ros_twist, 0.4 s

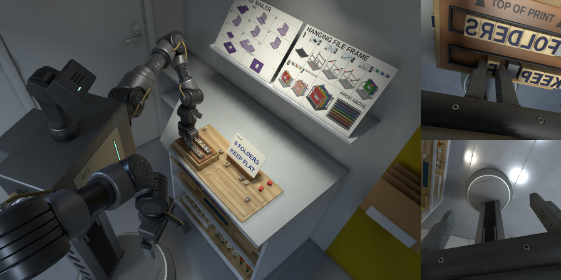R 371 -110 434, 0 0 -100, 0 -100 0, 110. L 190 518 86, 0 0 -100, 84 -54 0, 15. Camera 597 -426 1223, -20 65 -73, 94 33 3

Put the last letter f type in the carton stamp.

right_twist: {linear: {x: 0.000, y: 0.000, z: 0.000}, angular: {x: 0.00, y: 0.00, z: 0.00}}
right_gripper: {position: 0.110}
left_twist: {linear: {x: 0.000, y: 0.000, z: 0.000}, angular: {x: 0.00, y: 0.00, z: 0.00}}
left_gripper: {position: 0.030}
